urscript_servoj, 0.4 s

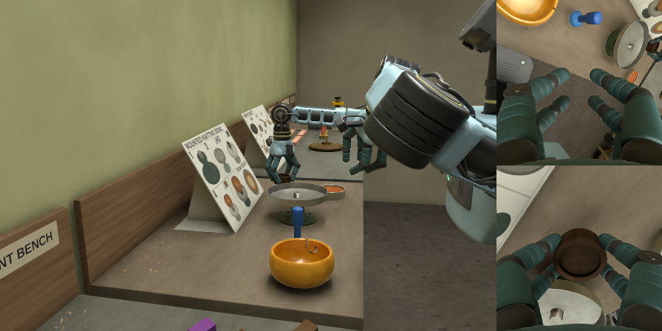R joints 87 55 -80 56 -95 95 -43, 557 -470 96, 0 0 -100, -73 -69 0, 37, tips 19 -26 130, 19 28 131, -19 29 131, -19 -27 131. L joints 118 40 -80 133 -76 69 39, 323 -13 263, 27 -46 -85, 42 -74 53, 22, tips 18 19 131, 19 -19 132, -19 -19 131, -19 19 131. Torso joints 672. Camera 353 933 482, 22 -95 -23, -98 -22 -2
servoj([1.5184, 0.9582, -1.4050, 0.9764, -1.6643, 1.6513, -0.7441]) # right
rq_move(169) # right
set_thumb([0.019, -0.026, 0.130]) # right
set_index([0.019, 0.028, 0.131]) # right
set_middle([-0.019, 0.029, 0.131]) # right
set_ring([-0.019, -0.027, 0.131]) # right
servoj([2.0540, 0.7032, -1.4035, 2.3260, -1.3221, 1.2078, 0.6768]) # left
rq_move(206) # left
set_thumb([0.018, 0.019, 0.131]) # left
set_index([0.019, -0.019, 0.132]) # left
set_middle([-0.019, -0.019, 0.131]) # left
set_ring([-0.019, 0.019, 0.131]) # left
set_torso([0.672])

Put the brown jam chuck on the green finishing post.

servoj([1.6594, 1.0213, -1.3783, 1.2602, -1.6137, 1.8401, -1.0347]) # right
rq_move(203) # right
set_thumb([0.018, 0.005, 0.116]) # right
set_index([0.019, -0.020, 0.103]) # right
set_middle([-0.019, -0.019, 0.103]) # right
set_ring([-0.019, 0.019, 0.103]) # right
servoj([2.0551, 0.7033, -1.4019, 2.3251, -1.3200, 1.2089, 0.6765]) # left
set_thumb([0.018, 0.020, 0.131]) # left
set_ring([-0.019, 0.020, 0.131]) # left
